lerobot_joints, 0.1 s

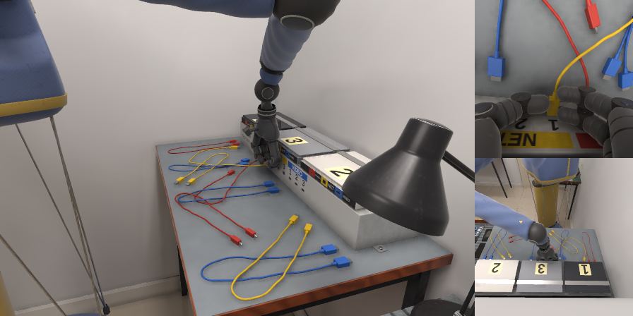R joints 76 60 -99 107 -64 -15 66, 693 -386 40, 12 7 -99, 37 92 12, 8, tips 0 -16 158, 15 13 159, -15 15 159. Torso joints 859. Camera -112 -1038 464, 66 65 -36, 70 -71 -1
{"j1.pos": 76.1, "j2.pos": 60.4, "j3.pos": -98.7, "j4.pos": 107.0, "j5.pos": -63.6, "j6.pos": -14.9, "j7.pos": 65.6, "grip.pos": 5, "thumb_x.pos": 0.0, "thumb_y.pos": -16.4, "thumb_z.pos": 157.8, "index_x.pos": 15.2, "index_y.pos": 12.7, "index_z.pos": 159.2, "middle_x.pos": -15.2, "middle_y.pos": 15.1, "middle_z.pos": 159.3, "t1.pos": 858.6}

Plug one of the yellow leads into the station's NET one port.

{"j1.pos": 78.7, "j2.pos": 61.5, "j3.pos": -99.0, "j4.pos": 110.1, "j5.pos": -65.5, "j6.pos": -13.1, "j7.pos": 60.5, "grip.pos": 18, "thumb_x.pos": 0.0, "thumb_y.pos": -25.3, "thumb_z.pos": 158.5, "index_x.pos": 15.2, "index_y.pos": 23.9, "index_z.pos": 160.0, "middle_x.pos": -15.2, "middle_y.pos": 23.8, "middle_z.pos": 159.9, "t1.pos": 860.7}
